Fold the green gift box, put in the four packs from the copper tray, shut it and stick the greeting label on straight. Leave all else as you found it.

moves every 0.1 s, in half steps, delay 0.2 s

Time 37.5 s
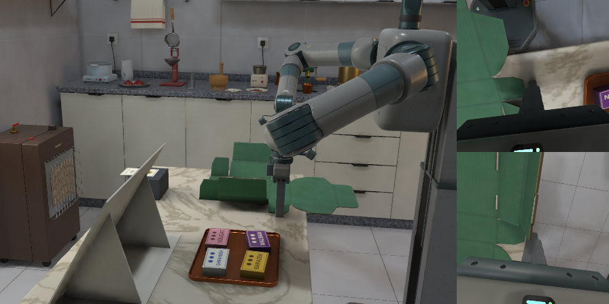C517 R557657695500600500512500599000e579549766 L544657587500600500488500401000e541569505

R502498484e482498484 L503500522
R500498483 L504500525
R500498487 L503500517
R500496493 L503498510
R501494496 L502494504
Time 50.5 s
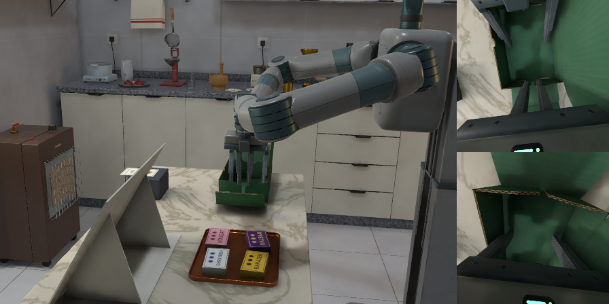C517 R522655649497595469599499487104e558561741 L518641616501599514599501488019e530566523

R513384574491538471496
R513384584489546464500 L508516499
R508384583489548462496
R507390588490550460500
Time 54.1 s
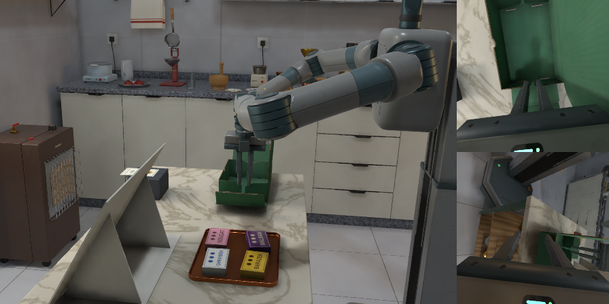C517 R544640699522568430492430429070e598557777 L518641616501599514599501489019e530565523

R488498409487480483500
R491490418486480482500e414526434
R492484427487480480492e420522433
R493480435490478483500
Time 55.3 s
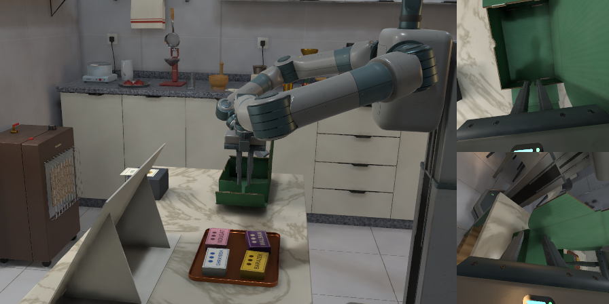C517 R540636670563558448491440421051e563560747 L518641616501599514599501489019e530565523

R500554493553488472500
R501550506550492472500
R502542514550494472485
R503530517552496476500
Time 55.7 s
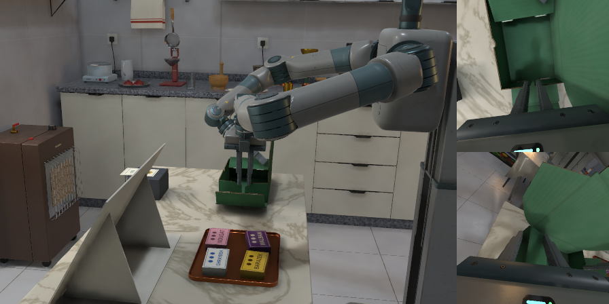C517 R539644669576558471489468406055e551562727 L518641616501599514599501489019e530565523

R503520517552498484478
R504510515539498491500
R503504517521500498490
R504504515508500499485
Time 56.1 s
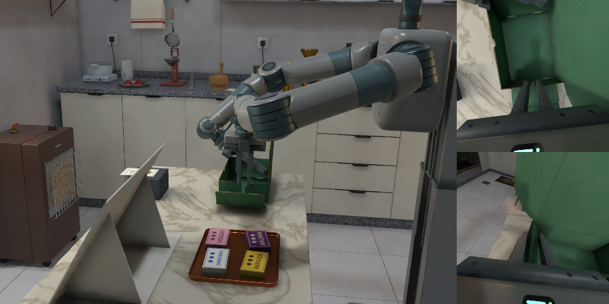C517 R540647671583554488489496401027e547565714 L518641616501599514599501489019e530565523

R503500512503498500490
R503500510500498500491
R504498508500498500491
R502498507500498500492
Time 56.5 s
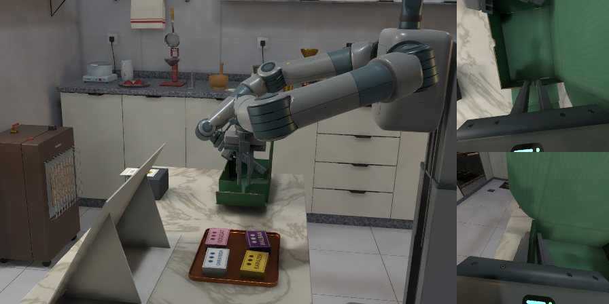C517 R539648672583554489488499401018e547565714 L518641616501599514599501489019e530565523

R504498505501496498492
hold
hold
hold
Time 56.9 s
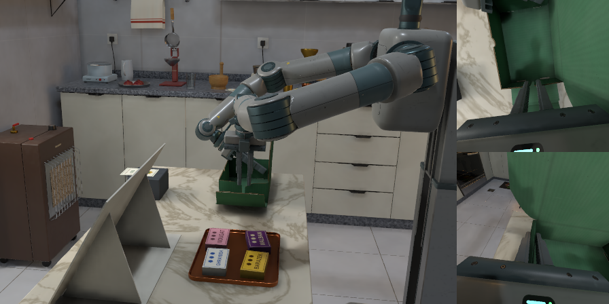C517 R539648672583554489488499401014e547565714 L518641616501599514599501489019e530565523

hold
hold
R503496502
hold
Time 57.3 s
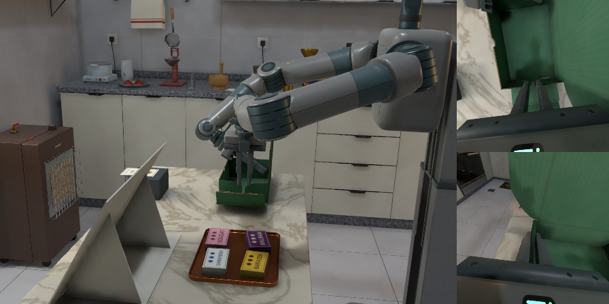C517 R539648673583554489488499401012e547565714 L518641616501599514599501489019e530565523

R503494502
R503494502
R503494502500498500500
hold
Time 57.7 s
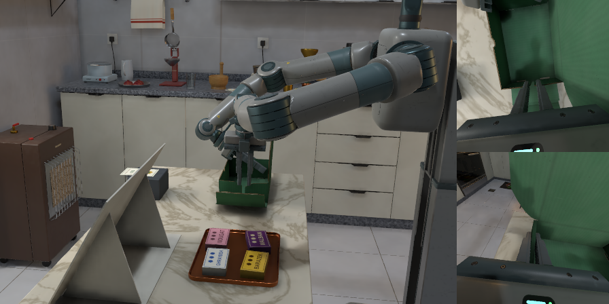C517 R539647673583554490488499401011e547565715 L518641616501599514599501489019e530565523

R503498502500498500490
hold
hold
hold
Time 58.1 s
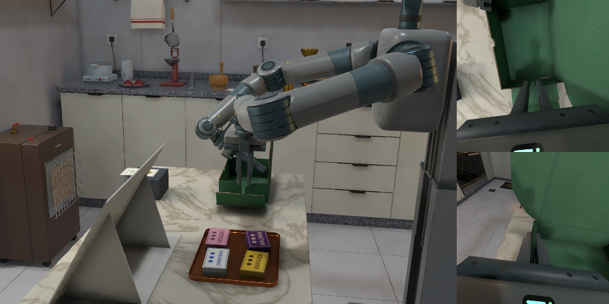C517 R540647673583555490488500401009e547564715 L518641615501599514599501489019e530565523

hold
R504510501
R504524501498498499504
R504536501
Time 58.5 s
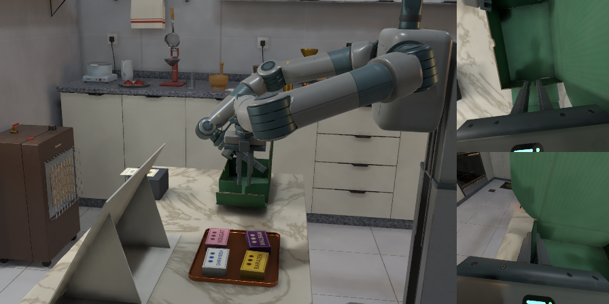C517 R540647673583555490488500401009e547564715 L518641616501599514599501489019e530565523

R504544501
R504554501
R506556499
R508544499
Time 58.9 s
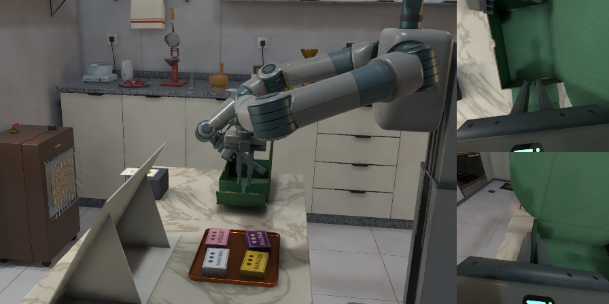C517 R539651673582557490488500401009e547567714 L518641616500599514599501489019e530565523

R511534498498498489504
hold
R516526499
hold
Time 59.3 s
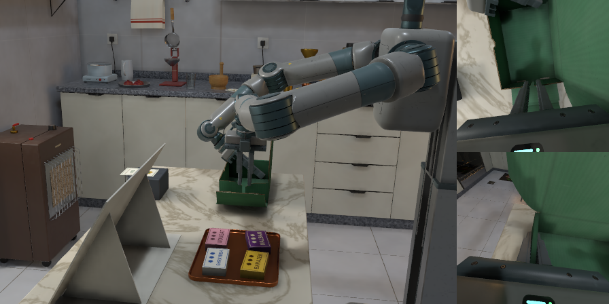C517 R538654673578562491488500401010e547566714 L518641616500599514599501489019e530565523

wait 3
R516514499 L504482498
R516506499e499534462 L504446498499498494509
R516504499e497532460 L503410490502480484500
L499392477506460472506
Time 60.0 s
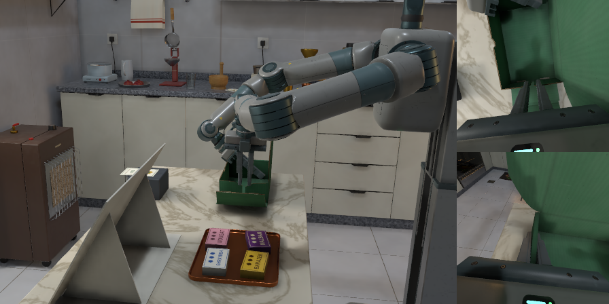C517 R538654673578562490488500401010e547566715 L519639615502599514599500489028e530564523

L502402454509444462500
L503424435509438457507
L504454411509436454500
L504478396509436454506
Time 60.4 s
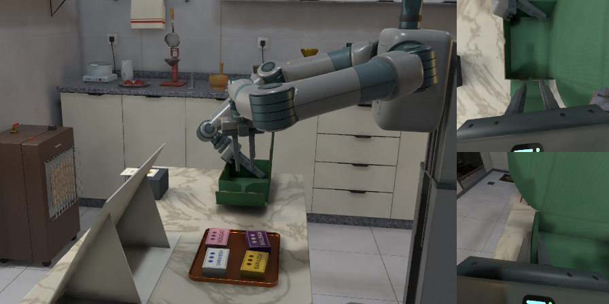C517 R538653673579560490488500401010e547565714 L518624611513597519598485511042e533557514

L506496388509436454500
L507506386508436456507
L514520393508436456500
L520536405508436456506
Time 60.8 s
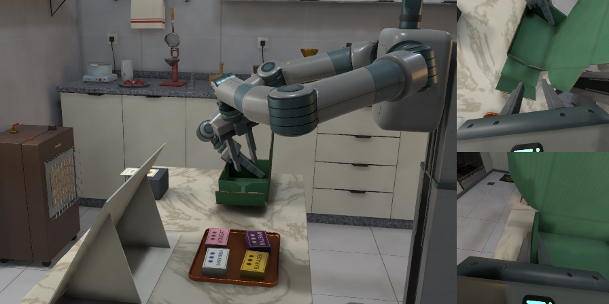C517 R538653673579560490488500401010e547565714 L519620594528590532580459544055e545558496

L530558425508436456500e577516430
L537578440508436456506e574522440
L543592455508436456500
L544594460507440460500
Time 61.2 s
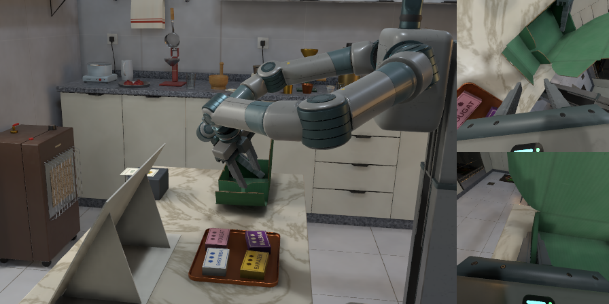C517 R538653673579560490488500401010e547565714 L523628577536578551541438567066e558560483

L532568474506456472500
hold
hold
hold
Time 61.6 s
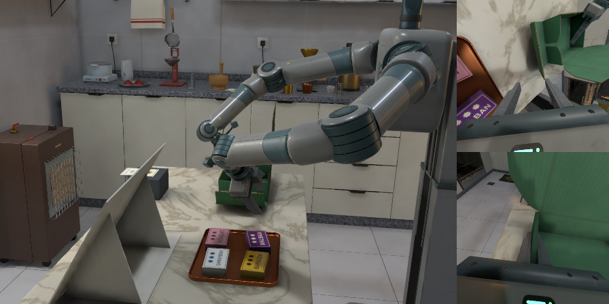C517 R538653673579560490488500401010e547565714 L529640572534570563510431572066e568564478

hold
L502500501
hold
L503500502
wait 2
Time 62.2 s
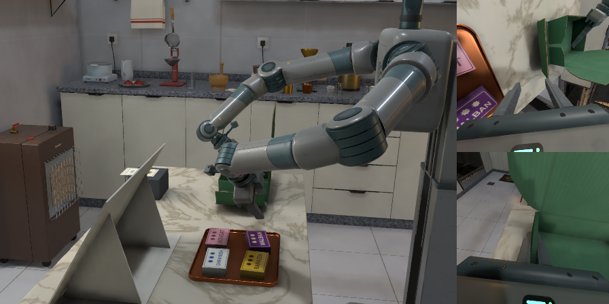C517 R538653673579560490488500401010e547565714 L529641571533570563508431572066e568565477

hold
L504520518497500500500
L505534536496500499500
L509520559498502499500
L510490574502504497500
L509464582506506495500
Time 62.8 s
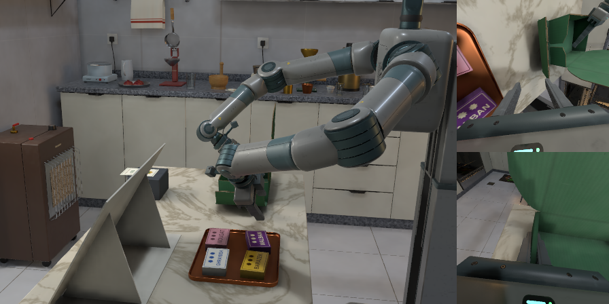C517 R538653673579560490488500401010e547565714 L530645575534570563508432572066e565567480

L511458583505506494504
L510470587503510490500
L511488593501514486503
L511500596503518482500
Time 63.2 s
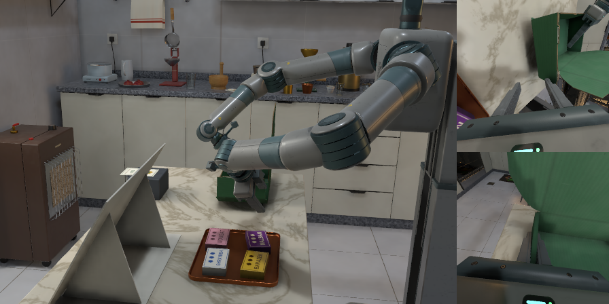C517 R538653673579560490488500401010e547565714 L531640588538568563508430570070e559569486

L509498592507520480497
L509490582508520479500e437530588
L508484573508520479490e444526586
L507480568505520479500
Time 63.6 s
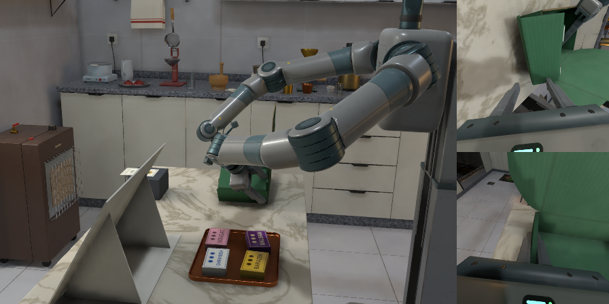C517 R538653673579560490488500401010e547565714 L533639604553560560508426567069e548576500

L506480562501520481491
L504488548489518484500
L503498530476514489495
L501504518465512494500
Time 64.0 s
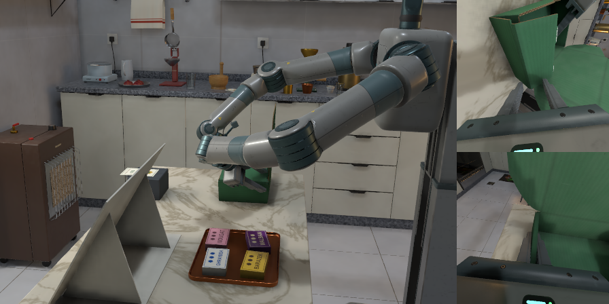C517 R538653673579560490488500401010e547565714 L534636615567552553507424565053e539578514

L500508517461510496500
L500520517453512493500
L499530519447512488504
L498544516443512486500
